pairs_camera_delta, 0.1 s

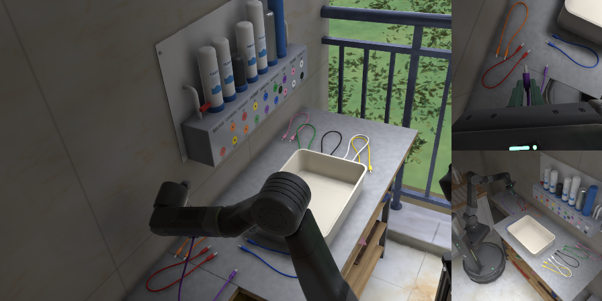R -99 253 1321, 20 57 80, 98 -8 -18, 12. Base. Camera 1992, -13 -80 -58

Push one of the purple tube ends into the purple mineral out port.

position x=+18 y=-49 z=-33 rotation rx=-2.9 ry=-10.2 rz=-6.3 grip=-12
